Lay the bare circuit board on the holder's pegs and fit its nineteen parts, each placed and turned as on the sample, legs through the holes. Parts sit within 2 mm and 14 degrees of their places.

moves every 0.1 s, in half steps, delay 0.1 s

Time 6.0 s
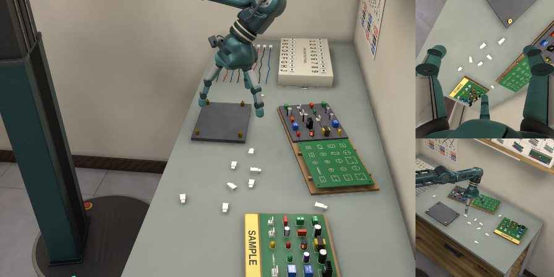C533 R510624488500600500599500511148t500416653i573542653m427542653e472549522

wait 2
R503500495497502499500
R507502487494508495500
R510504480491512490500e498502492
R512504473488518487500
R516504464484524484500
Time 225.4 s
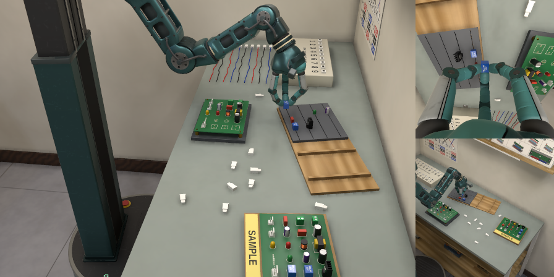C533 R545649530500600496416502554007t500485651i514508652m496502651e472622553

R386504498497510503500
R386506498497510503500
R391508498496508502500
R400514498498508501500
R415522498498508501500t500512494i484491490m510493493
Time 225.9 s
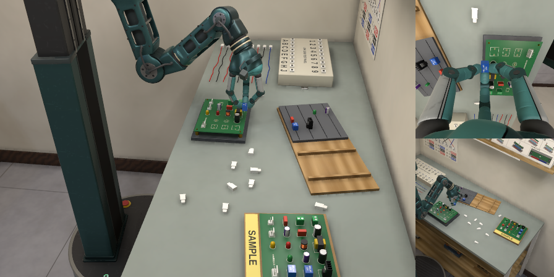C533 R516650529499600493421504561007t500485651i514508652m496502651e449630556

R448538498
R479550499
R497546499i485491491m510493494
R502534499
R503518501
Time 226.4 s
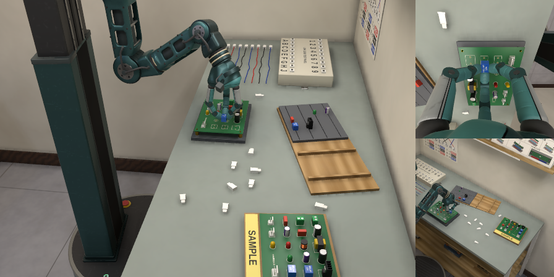C533 R504659529499600492423504564007t500485651i513508652m496502651e434631560

Rm509493493
R498500501
hold
Rm509493494
hold
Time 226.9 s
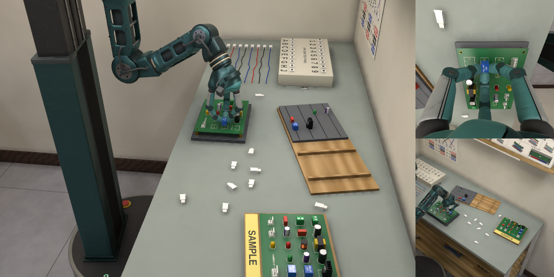C533 R504661529499600492423504564007t500485651i513508652m496502651e433631560

Rm509493494
R502500499m509493494
R501502497m509493494
Rm509493494
R500504500m509493494
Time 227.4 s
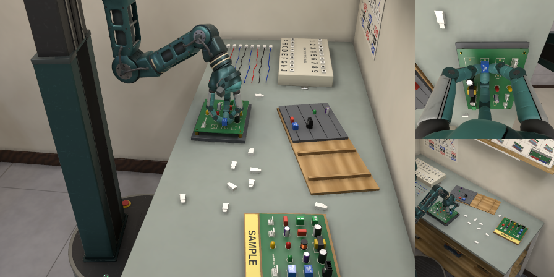C533 R504661528499600492423504564007t500485651i513508652m496502651e433631560

R500506500m509493494
R500508500m509493494
Rm508493494
R500502500i484491491m508493494
R500504500m508493495
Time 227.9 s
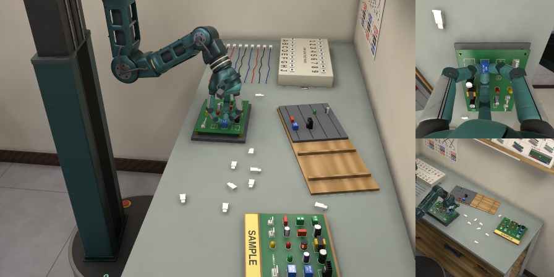C533 R504663528499600492423504564007t500485651i513508652m496502651e432631560

R500508500m508493495
Rm508493495
Rm508493494
Rm508493494
Rm508493494
Rt500509496i488494494m506495496
Rt500503499i497498498m502499499
Rt500499500i501500500m499500500
Rt500499500i501501500m499501500
Rt500498500i501501500m498501500
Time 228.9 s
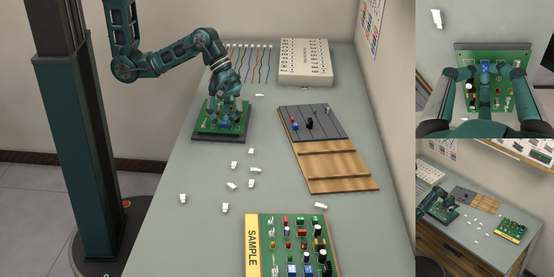C533 R504663528499600492423504564010t500484652i515509652m495503651e432631560

Rt500498500i502501500m498501500
Rt500496500i503502500m497502500
hold
Rt500499500i501501500m494504501
Ri499500500m491505501
hold
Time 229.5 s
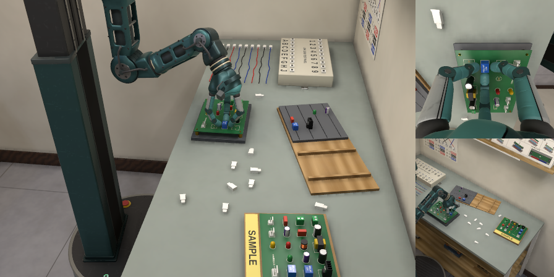C533 R504664528499600492423504564019t500480652i518510652m490506652e432631561

hold
hold
hold
R500498500t500498500i502501500m498501500
R500494500
R500488500t500497500i503502500m497502500
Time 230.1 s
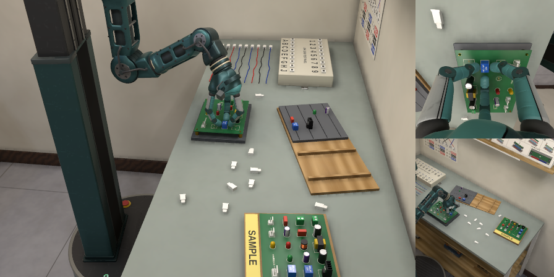C533 R504663528499600492423504564024t500480652i518510652m483510652e432631560

R500482500
R500476500
R500468500
R507462501500498500500t500502500i498499500m503498500
R531464505501496502500t500504500i496498500m504498500
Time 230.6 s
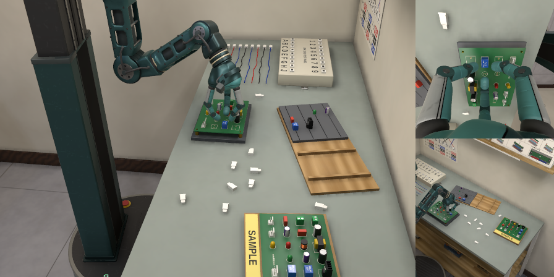C533 R504657528499600492423504564030t500477652i520512652m480511652e434631560

R558470511503492501500
R582480515504488500500t500504500i496498500m504498500
R596490517504486500500t500501500i498499500m501500500
R603496518504486500500t500503499i496497498m505497498
R603500518504486500500t500501501i498499500m501499500
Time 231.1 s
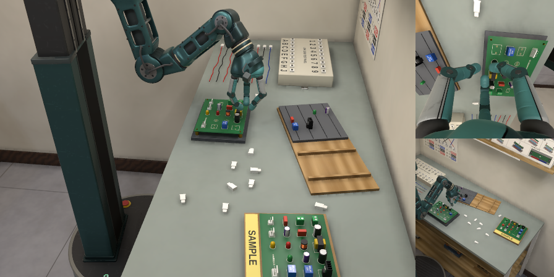C533 R522652532499600495418502556019t500482652i516509652m485509652e451629556

R601504517506486499500t500502499i496498498m504498498
R596508517505486497500t500506498i491495496m509495496
R586514515504488498500t500501500i499500500m501499500
R575518514503490497500t500504499i496497498m505497498
R558522511503492497500t500496502i505503503m495503503
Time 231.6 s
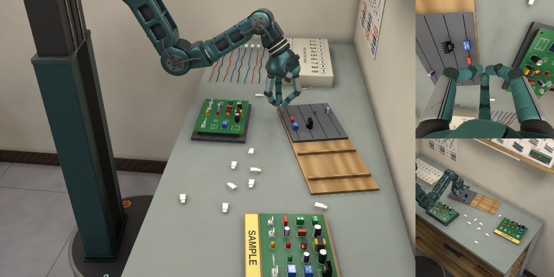C533 R547654536498600499411499546007t500486651i510506650m491505650e471623554

R544524508t500498501
R524526504502498499500
R512522501
R502514499
hold
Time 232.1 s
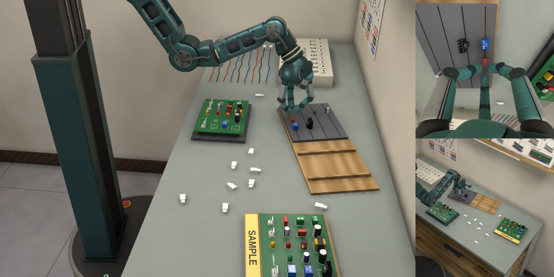C533 R555660538499600500410499544015t500484652i514508652m487508652e476620554

hold
R500502500
R499512498
R499524498500504500500
R499530498
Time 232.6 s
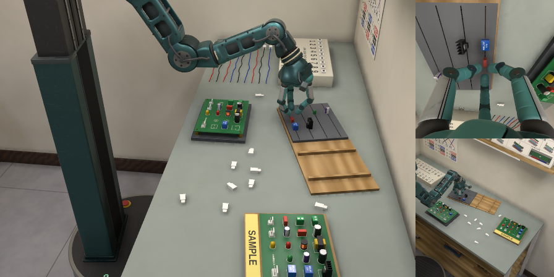C533 R555662537500600500410500545015t500484652i514508652m487508652e476621554

R500528500
R500520500
R500514500
hold
hold
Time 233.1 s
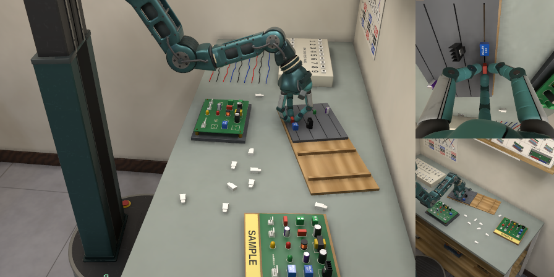C533 R555667537500600500411500545015t500484652i514508652m487508652e475621554

hold
Rt500504500i496498500m504498500
hold
Rt500504500m504498500
Rt500500501i500500501m504497500
Rt500502499i497498498m503498498
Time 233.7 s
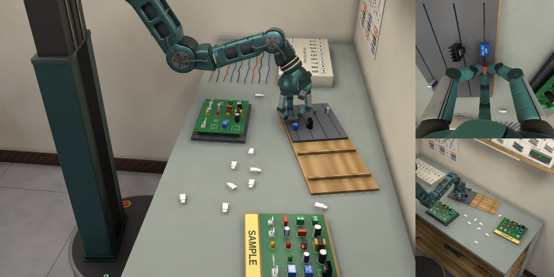C533 R555667537500600500411500545009t500487653i511507653m490506653e475621554

Rt500505497i493496496m506496496
Rt500508496i490494494m507496495
Rt500505497i493496496m505497497
Rm504498498
hold
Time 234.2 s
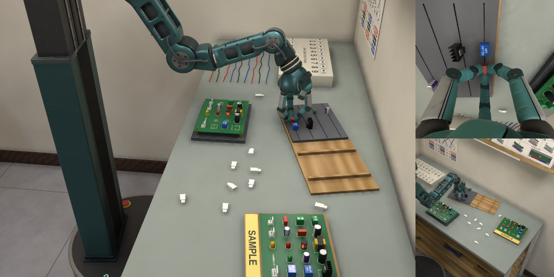C533 R555667537500600500411500545006t500488652i510506652m492505651e475621554

Rt500505498i493495497
hold
Ri493495496m505497497
R500488500t500509496i489493493m508495495
R500468500t500510495i488492492m510494494
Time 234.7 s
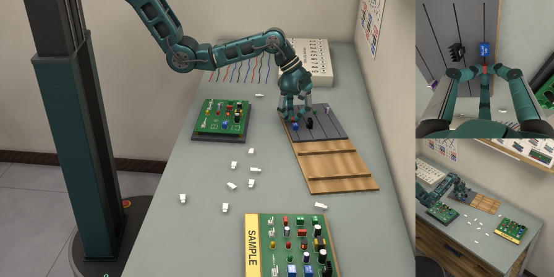C533 R555667537500600500411500545006t500488652i510506652m492505651e475621554

R501444502i488492492
R497424503t500510495i488491492m510494494
R475426514498502501500i487491492
R436448532498508501500t500511494i487490491m511493493
R405474546496512502500t500512494i486490491
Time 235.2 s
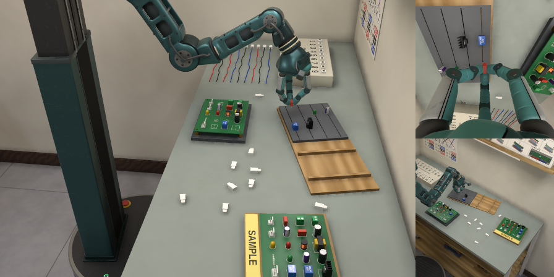C533 R551652539500600499411500546004t500489652i510506652m493504651e476620554

R394488552496512502500i486490491
R392494552496512502500i486490491
R394500552496514502500i486490490
R394504552496514502500i486489490
R395508553497514503500i486489490
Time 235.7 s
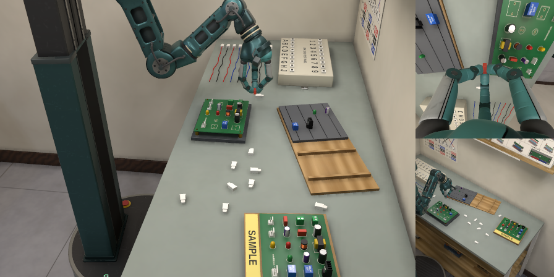C533 R522649553500600496418503557004t500489652i510506652m493504651e453629561

R398512552497512503500i486489490
R407516546496510502500i486489490
R429530533498508501500i486489490
R462546518i486489490
R487550506499502503500i486489490
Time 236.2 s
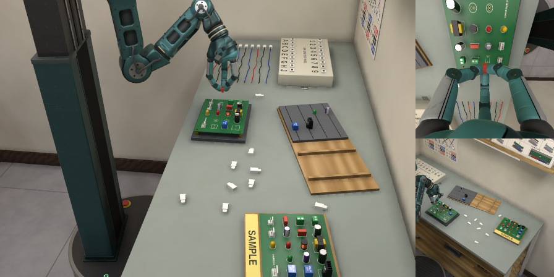C533 R503654563500600494423504563004t500489652i510506652m493504651e437631560

R496544502t501512493i486489490
R500528500t501512493i486489490
R500514500t501512493i486488490
Ri486488490
Ri486488490
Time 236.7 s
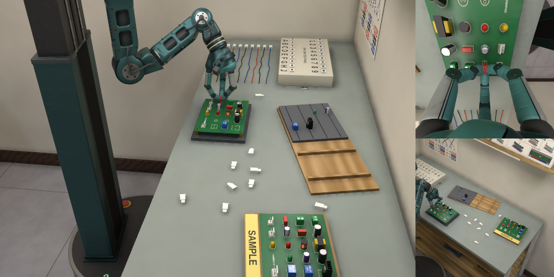C533 R502661563499600493423503564004t500489651i510506652m493504651e432631559

Rt501512494i487488490
Rt501512494i487488490m510493494
Rt501512494i487488490
Rt501512493i487488490
R500502500t501512493i487488490
R500504500500502500500t501512493i487488490
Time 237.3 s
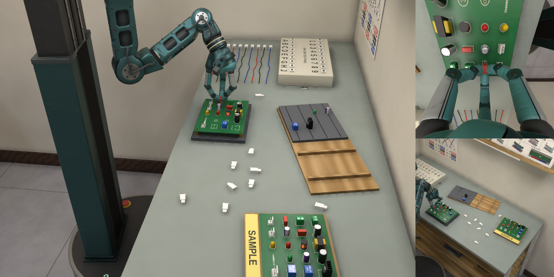C533 R502661563499600493423503564004t500489651i510506652m493504651e432631559

R500508500t501512494i487488490
Rt501512494i487488490
R500504500t501512494i487487490m510494494
R500504500t501512493i487487490
R500506500t501512493i487487490
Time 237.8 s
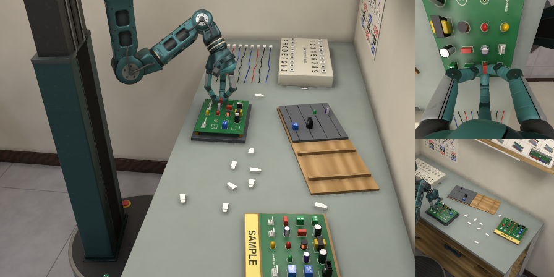C533 R502663563499600493423503564004t500489652i510506651m493504651e431631558

R500506500t501512493i487487490
Rt501512493i487487490m509494494
Rt501512493i487487490m509494494
Rt501512493i487487489m509494494
Rt501512494i487487490
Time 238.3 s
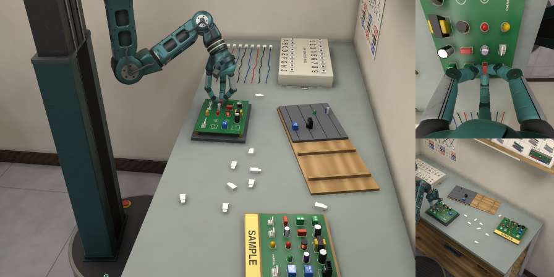C533 R502664563499600493423503564004t500489651i510506651m493504651e431631558

Rt500506497i493493495m505497497
Rt500500501i500500501m500500501
Rt500499500i501500500m499500500
Rt500499500i501501500m499501500
Rt500498499i501501499m498501499
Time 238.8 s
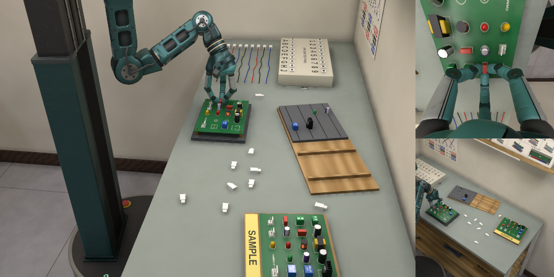C533 R502664563499600493423503564007t500487652i511507652m492505652e431631558

hold
Rt500499499
hold
hold
Ri501500500m498501500
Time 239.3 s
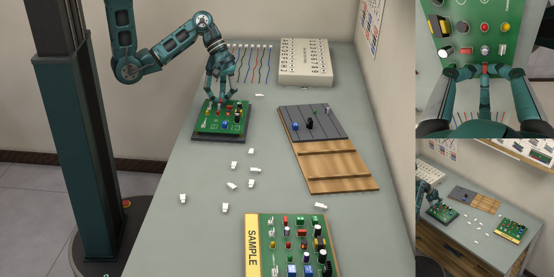C533 R502664563499600493423503564010t500486651i512507652m490506651e431631558

Rt500499501i501501501m497502501
hold
R500498500t500498501i502501501m497502501
R500494500t500498501
R500486500t500496501i503502500m497502501
R500480500t500497500
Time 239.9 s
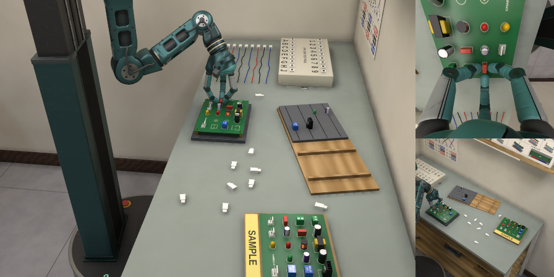C533 R502663563499600493423503564016t500484652i514508653m486508652e431631558

R500472500m498501500
R500460500502500499500t500499500
R507462506505504497500t500501500i499500500m501500500
R520478515513514494500
R533492524519522489500
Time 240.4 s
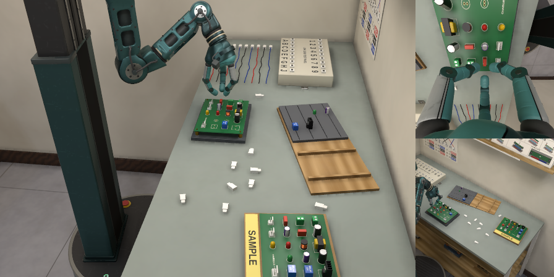C533 R503655564500600496425503566021t500481652i516509652m484509652e436631560

R539498528523526487500
R544500528525528486500
R543500526525528486500
R544498524526528486500
R543496522525528488500
